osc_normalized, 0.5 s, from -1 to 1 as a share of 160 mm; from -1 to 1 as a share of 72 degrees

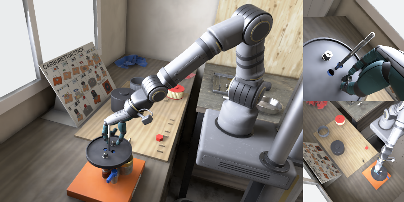R 442 286 968, 1 12 -99, 97 25 4, 9, tips 13 24 105, 13 55 105, 6 37 62. Base. Camera 209 779 1430, 21 -84 -49, -95 -29 9

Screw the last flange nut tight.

[0.003, 0.000, 0.003, -0.001, -0.001, 0.021, 0.96, 0.001, 0.037, 0.000, 0.000, -0.023, 0.002, 0.000, 0.000, 0.000, 0.000, 0.000, 0.000]
